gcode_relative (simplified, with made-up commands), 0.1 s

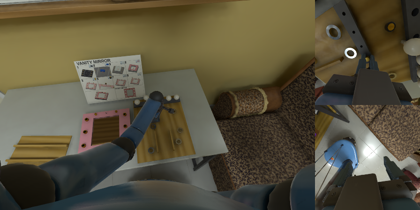R 32 -511 117, 0 0 -100, -40 -92 0, 94. L 541 29 41, -1 0 -100, 92 -40 -1, 13. Base. Camera 100 3 884, 54 3 -84, 5 -100 0

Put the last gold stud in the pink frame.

T2 G91 G1 X0.0 Y0.0 Z8.3 A0.0 B0.0 C0.0 S0.0
